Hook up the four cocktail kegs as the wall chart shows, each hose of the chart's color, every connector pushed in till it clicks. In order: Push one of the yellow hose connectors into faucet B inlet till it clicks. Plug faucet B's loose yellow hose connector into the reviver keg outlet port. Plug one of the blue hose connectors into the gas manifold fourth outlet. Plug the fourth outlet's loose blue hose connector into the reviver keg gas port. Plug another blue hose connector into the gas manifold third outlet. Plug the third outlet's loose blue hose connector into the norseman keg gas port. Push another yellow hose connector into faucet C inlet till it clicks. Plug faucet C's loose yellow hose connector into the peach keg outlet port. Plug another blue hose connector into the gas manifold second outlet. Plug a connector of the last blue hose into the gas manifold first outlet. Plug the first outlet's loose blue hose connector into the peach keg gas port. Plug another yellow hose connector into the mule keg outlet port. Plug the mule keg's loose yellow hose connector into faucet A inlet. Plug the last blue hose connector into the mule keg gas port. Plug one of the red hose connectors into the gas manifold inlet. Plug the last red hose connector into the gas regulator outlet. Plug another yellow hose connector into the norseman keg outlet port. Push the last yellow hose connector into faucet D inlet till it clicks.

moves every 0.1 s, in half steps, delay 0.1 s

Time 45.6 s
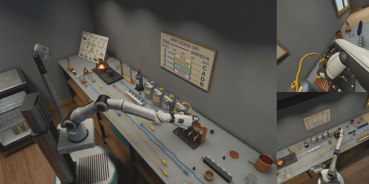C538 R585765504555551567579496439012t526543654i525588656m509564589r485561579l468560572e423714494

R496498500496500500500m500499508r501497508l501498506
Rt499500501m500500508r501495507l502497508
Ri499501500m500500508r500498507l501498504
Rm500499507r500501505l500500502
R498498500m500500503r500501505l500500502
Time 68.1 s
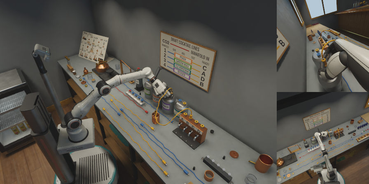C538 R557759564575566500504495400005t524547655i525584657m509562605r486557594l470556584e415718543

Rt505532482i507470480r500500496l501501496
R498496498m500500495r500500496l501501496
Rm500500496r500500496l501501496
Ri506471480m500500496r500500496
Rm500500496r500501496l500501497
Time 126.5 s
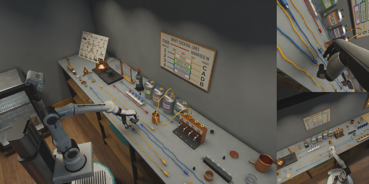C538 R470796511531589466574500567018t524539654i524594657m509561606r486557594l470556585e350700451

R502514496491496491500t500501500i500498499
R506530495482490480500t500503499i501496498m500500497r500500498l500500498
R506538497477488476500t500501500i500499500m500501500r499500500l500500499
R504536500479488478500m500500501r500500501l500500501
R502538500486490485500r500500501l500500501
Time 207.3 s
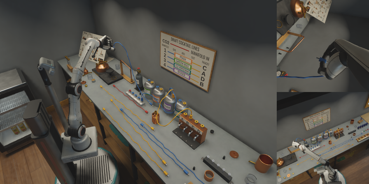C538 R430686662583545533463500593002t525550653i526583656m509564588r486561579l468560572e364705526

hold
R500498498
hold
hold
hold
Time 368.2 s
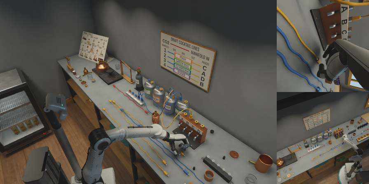C538 R562806449542575449577500563017t524540655i525593656m509562606r486557594l469556585e434706408

R498530498498500498500
R498522498
hold
R498502498
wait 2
R500502498t501506500i500496500
Ri500495500
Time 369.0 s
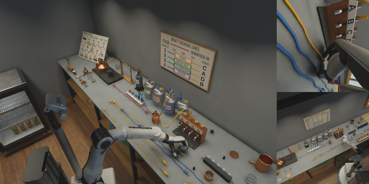C538 R562810449542574448577500563017t523540654i524593656m509562606r486557594l469556585e436707409

hold
R500502496i501495500
Ri501495500
Rt501501500i501495500
R498502496t500503500i500495500
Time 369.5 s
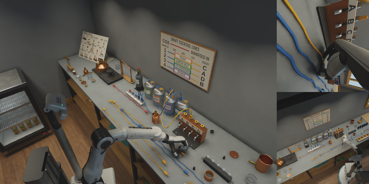C538 R562810449543574449577500563008t524546654i525587657m509562606r486557594l469556585e436707409

Ri500495500
Rt500504500i500498500
Rt501505497i501493496m500500498r500500498l501500499
Rt502514493i503485492m500500495r500500496l501501496
Rt504522488i505477486r500500496
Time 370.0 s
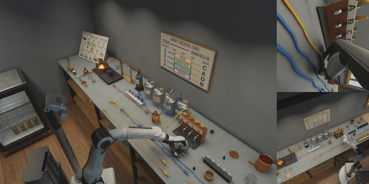C538 R562810449543574449577500563003t524549654i525584656m509562604r486557593l470556584e436707409

Rm500500495r500500496l501501496
R500500496t503522490i505477487m500500496r500500496l501501497
Rm500500496r500501496l501501497
Rt503522489m500500496r500501496l500501497
Rm500500496r500501496l500501497
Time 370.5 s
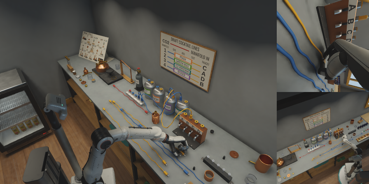C538 R562810449543574448577500563002t525549654i525584656m509562596r486558586l470558578e436707409

Ri505477486m500500496r500501496l500501497
Rm500500496r499501496l500501497
hold
Rm500502498r499502498l500501498
R500492496
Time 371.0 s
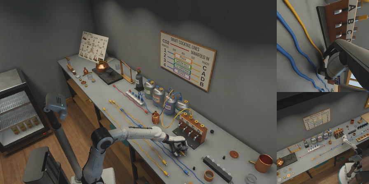C538 R562810449543574448577500563002t525549654i525584656m509562590r486559581l469559573e436707409

R499472494
R501450494t502519491i504479488m500500499r500502499
R503438492502500500500t501515493i503483491m500500498l500500499
R505434487506502499500t501511495i500487493m500501498r500502498
R510428481512506501500t502510496r500501499
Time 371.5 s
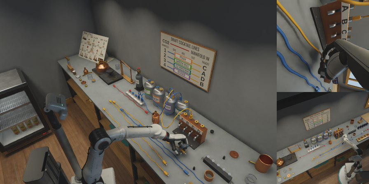C538 R563800447543575449577499563003t523550653i527583657m509564588r486561579l468560572e432705406

R517420472521510504500t502509496i502489494
R522412463527514505500t502512495i502487493m500499501
R524412461531516505500t502511496i502488494
R522418465531516505500t502513494i503486492
R523424473533518504500t502516493i503484491r500499501
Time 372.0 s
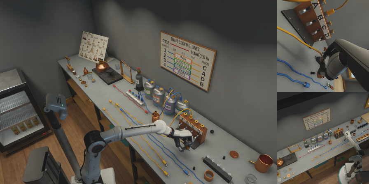C538 R568779440535586462584489553004t524549654i525583657m509564588r486562578l468560571e428703400

R522434483533518504500t502513495i503486493r499500500
R519444494533516504500t501509496i502489494
R518452502532516502500
R519456508530518503500
R517460512531516505500
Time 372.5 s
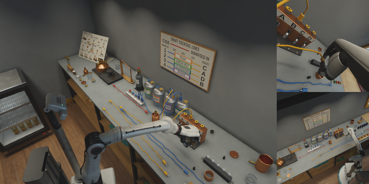C538 R574764440527595486592479533004t524549654i525583657m509564588r485562579l468560571e431704399

R516464514531516505500t501510496
R516466518532516502500
R515468523532516502500l501499501
R515470523532516502500t502511496i503488494
R515470524533516504500t502510496i502488494
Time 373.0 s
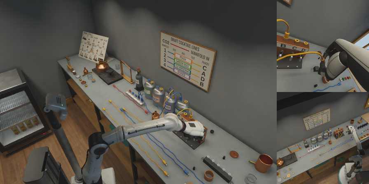C538 R579755446522597511597477512004t524549654i525583657m509564588r485562579l468559572e435705400

R515470524533516504500t502511496i502488493l501500500
R515472524532516502500i502487493
R513472523532516502500t502514494i503485491
R513472523533516504500t502517493i503483490
R513472525533516504500t503519491i504480488
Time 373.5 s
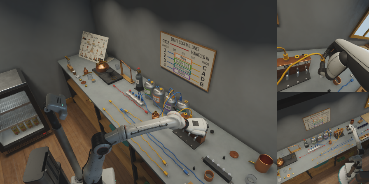C538 R583747455521591536598481490004t524549654i525583656m509564588r485562579l468559572e438706400

R506482521528516503500t503522490i505478487
R487502513523512504500t503523489i504477486
R477520507519510504500
R487534508523510504500t504522490i505478486
R498538520525510505500t503517492i504481489m500501499l500501499
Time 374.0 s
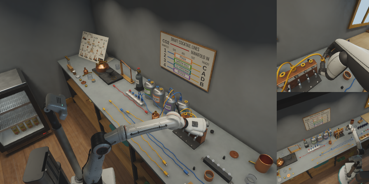C538 R582747461523581554596489474003t524549654i525583657m509564588r485562579l468559572e435705400

R505528544527512505500t503513494i503485491m500501498r500501498l500501498
R505516562524512501500t502509496i502489493l500501499
R507516562520512500500t502511495i502487492m500499500r500500499l501500500
R512522549514510500500t502511496i502488493m500500501r500500501
R516522534510506501500t502509496i502489494l501499501
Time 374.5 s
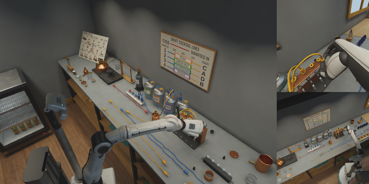C538 R584754474528569567593498463004t524549654i525583657m509564587r485562578l468560571e438706403

R514518521m500500501r500500501
Rt501510496
Rl501500501
hold
hold
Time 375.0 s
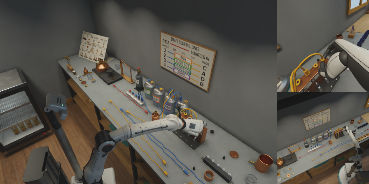C538 R587757479529567568592500461004t524548654i525583657m509564588r486562579l468560572e441708405

R509502523494500501500
R518504548486500502500
R521508558484502502500t502511496i502488493m500500501
R515508547488502501500i502489494
R510510533492500501500t502510497
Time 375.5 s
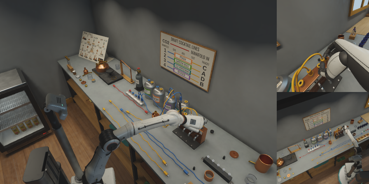C538 R590759488528573562592498461004t524548654i525583656m509564589r486562579l468560572e448712412

R508512519t502511496i503488493
R505508509t501510497i502489494
hold
hold
hold
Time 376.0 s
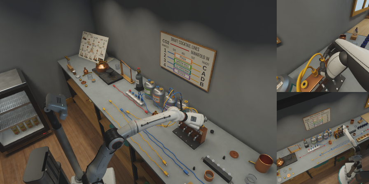C538 R592762492528575560592497461004t524548654i525583657m509564589r486562579l468560572e451714414

hold
R498502498506500499500
R498506498512500499500
R498506496
R498504496504500498500
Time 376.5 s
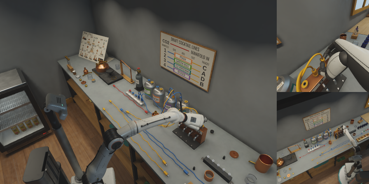C538 R592763492528572564592498461004t524548654i525583657m509564589r486562579l468560572e450714413

R498504498t502512495i503487492
R498506498500500500500t502509496i502489494
hold
hold
hold
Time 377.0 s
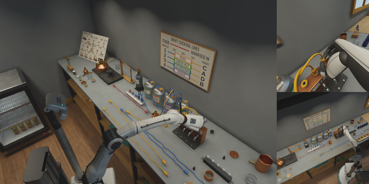C538 R592764492529571564592498461004t525548654i526583656m509564589r486562579l468560572e450713413

R500510500t501512496i502488493
R500520500t502513495i503486492
R500526500t502515494i503485491
R500528502t502519492i504482490
R498512500t501522490i504479488
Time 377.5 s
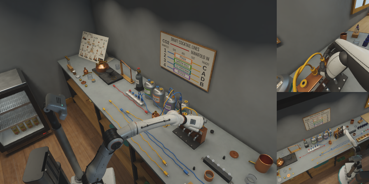C538 R592767492529571564592498461004t526548654i526582655m509564589r486562579l468560572e450714413

R496502498t501525488i504477486
R498498496t502527486i503474483
R498500496t504530483i505471480
Rt504530483
hold
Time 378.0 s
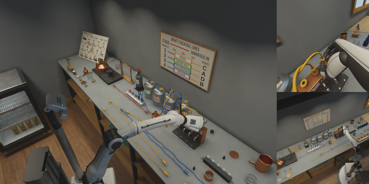C538 R592766493529571564592498461003t525549654i526583656m509564589r486562579l468560572e450714413

hold
R498500496t503526486i505474483
R498498496t501511495i502488494
R498496496498500498500t500499500i499500500
R498496498497500494500i499501500
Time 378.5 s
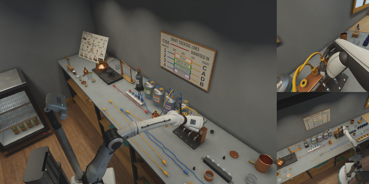C538 R592766493529571564592498461004t525549654i526583656m509564589r486562579l468560572e450714413

R498494498t500498500i500502500
R500492500t500498500i500502500
R502490500500500498500t500497500i500503500
Rt500497500
R500494498
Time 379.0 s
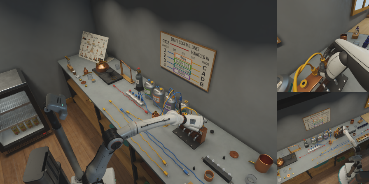C538 R592765493531571563592495461010t525545654i525587657m509564589r486562579l468560572e450713413

Rt500501500i500501500m500499505r500499502l500499502
Rt500501500m500499508r500497508l501497507
Ri500501500m500500508r500498505l501498505
Rt500503500i500497500m499499511r500497511l502497510
Rt499505500i500495500
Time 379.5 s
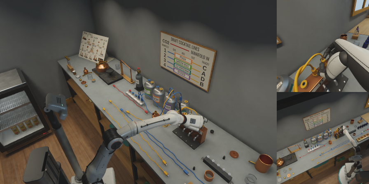C538 R593765493531571563592495461010t525544654i525588657m509563598r486559586l469557578e450713413

Rt499500500i500495500l501499505
Rt500498500i501495500m500500502
Rt500499500i500499499
Rt502513495i502489494m500500498r500500498l500501498
Rt503526488i504479487m500500495r500500496l501500496
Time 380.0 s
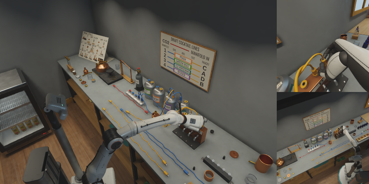C538 R593765493531571563592495461006t524545654i526583656m509562605r486557593l470555585e450713413

Rt504532482i506472481r500500496l501501496
Rt504531483i506473482m500500495r500500496l501501496
Rt505532483i506472482m500500496r500500496l501501496
Rm500500496r500501496
Rm500500496r500501496l500501497
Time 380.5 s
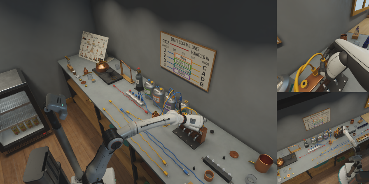C538 R592765493531571563592495461002t524549654i526581656m509562597r486557587l470557578e450713413

Rm500500496r500501496l500501497
Rm500500496r500501496l500501497
Rm500501496l500501497
R500506498r499502498l500501498
R500516498m500502498r499502498l500501499
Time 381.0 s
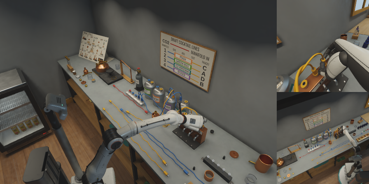C538 R592765493531571563592495461002t524549654i526581656m509563591r486559581l469558573e450713413

R502528498
R502538498
R500546498
R498550500
R496546502
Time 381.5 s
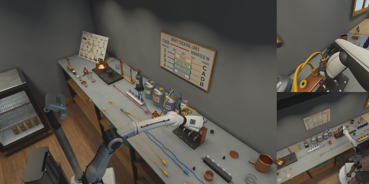C538 R593767493532570564592493461002t528549653i526581655m509564589r486560580l469559573e450714413

hold
R498540500
R500536498
R500520496
R498502496
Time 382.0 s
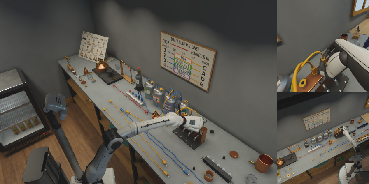C538 R593768493532571563592493462002t528550652i526582655m509564589r486560580l469559573e450714413

R498500496
hold
hold
R498500496t501516493i503484492
R498498496t501500500i500499500
Rt500499500i500501500
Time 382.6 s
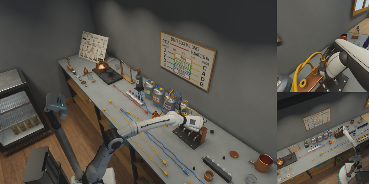C538 R593767493531571563592494461004t527548654i526582656m509564589r486560580l469559573e450714413

Rt500499499
R495498494t500499499i500501499
R493496489t500498499i500502499
R487492477t498491501i499510500m500498506r500500504l501498503
R482488464t497491501i498512500m500499508r500498505l501496505
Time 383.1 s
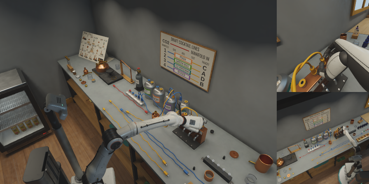C538 R591767490531571563592495461011t527543653i525588656m509563591r486560581l469559573e448712412

R474484445t498495501i499507500m500500508r500496506l501498507
R466482433500500502500i500501501m500500508r500498507l500499505
R465474442498504504500t499501501m500499507r500500506l501500503
R468470467497508508500i500499500m500499505r500501505l501500502
R466480484496516517500m500500503r500500503l501500502
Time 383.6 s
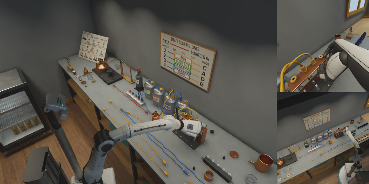C538 R584761477531572562591497458018t524539655i524594657m509562604r486557591l470556581e438707405

R461492490496522521500r500500503l500500503
R455500493496526523500m500500501
R453506495495528525500r500500501
R452512499493530527500l501500501
R452516501495528527500
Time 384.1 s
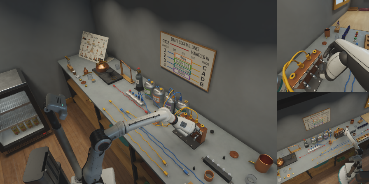C538 R572762474529580552577513437018t524539655i524594656m509562605r486557594l470556584e435706407

R450520504495528527500
R448522504495528527500
R446522504495528527500
R444520502495528527500
R438522503495528527500
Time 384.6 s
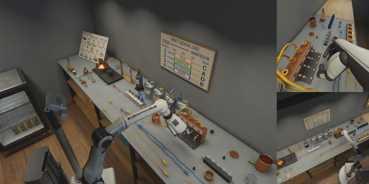C538 R557769474522588541552525419018t524539655i524594656m509562605r486557594l470556585e437708412

R436522503495526527500
R430524506495526527500
R428524506495528527500
R426522504495528527500
R424524505495528529500
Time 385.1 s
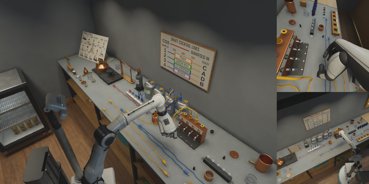C538 R538775475511594533523530407018t524539655i524594656m509562605r486557594l470556585e439710417

R422522505495528529500
R424522505497528527500
R426526502497528527500
R430526502495528529500
R436526503495528529500
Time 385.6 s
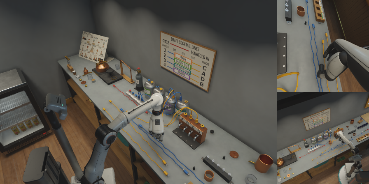C538 R518782475497596529490528405018t524539655i524594656m509562605r486557594l470556585e440711420

R440526503495528529500
R442528502495528529500
R446528502495528527500
R446528500495530527500
R448528500497528527500
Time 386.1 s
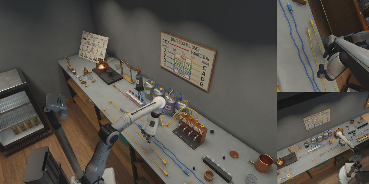C538 R502789476482595527459518411018t524539655i524594656m509562605r486557594l470556585e444714422

R445528498497528527500
R445528498495528527500
R451522497496524523500
R455520497498520518500
R459514497498516514500
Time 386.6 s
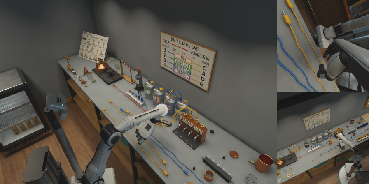C538 R488796476470591530437504423018t524539655i524594656m509562605r486557594l470556585e445714421

R468512498497512512500
R482506498
hold
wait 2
R498496498
R498488498e500492498
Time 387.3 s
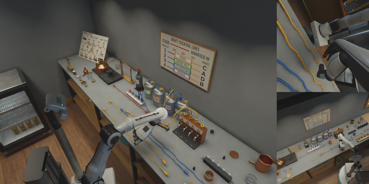C538 R483798476467589530432500426018t524539655i524594656m509562605r486557594l470556585e445714421

R500480496e500482498
R500470496e502470500
R500462498e502462500
R498454498e500458500
R498448498e498458498
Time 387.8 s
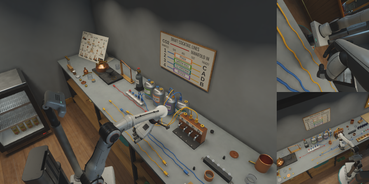C538 R483790476467589530432500426018t524539655i524594656m509562605r486557594l470556585e445706421

R498448498e500458498
R500454498e500458500
R500456498e502458500
R500454496e500458500
R498458496e500458500
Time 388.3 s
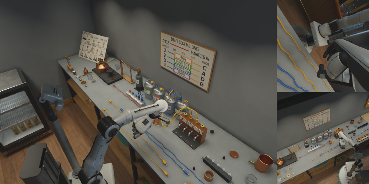C538 R483777476467589530432500426018t524539655i524594656m509562605r486557594l470556585e445694421

R498458498e500458500
R500456498e502458500
R500454498e500458500
R498458498e500458500
R498458498e500458500
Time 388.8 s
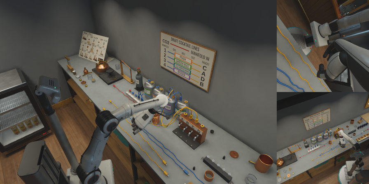C538 R483766476467589530432500426018t524539655i524594656m509562605r486557594l470556585e445682421

R500458496e500458500
R500456496e500458500
R498458496e500458500
R498458498e500458500
R498456498e500458500
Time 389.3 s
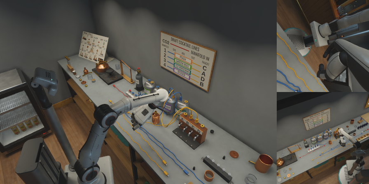C538 R483754476467589530432500426018t524539655i524594656m509562605r486557594l470556585e445671421

R500458498e502460500
R500456496e500458500
R498456496e500458500
R498456498e500458500
R498460498e502458500
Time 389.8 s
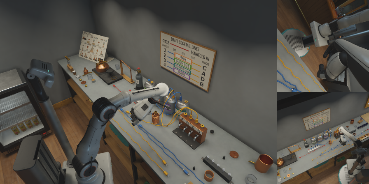C538 R483743476467589530432500426018t524539655i524594656m509562605r486557594l470556585e445660421

R500466496e502458500
R500474496e502466500
R498484496e502480500
R498492498
hold
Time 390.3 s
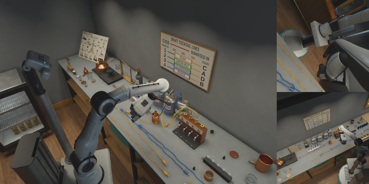C538 R483737476467589530432499426018t524539655i524594656m509562605r486557594l470556585e445652421

hold
hold
hold
B499506500
B497516500
B494527500
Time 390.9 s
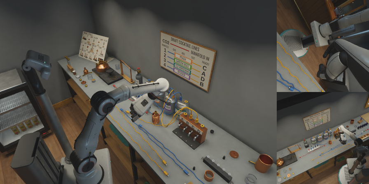C538 R482736478467589530432500426018t524539655i524594656m509562605r486557594l470556585e444653424

R496498502500500500500 B492536500
B491545500
B490552500
B489558500
B488561500
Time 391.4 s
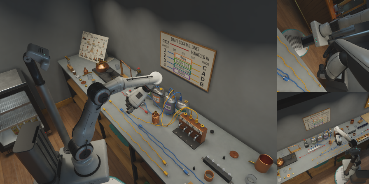C538 R472736502466589531432500426018t524539655i524594656m509562605r486557594l470556585e434653447

B487564501
B486566501
B487566500
B488563500
B488561500
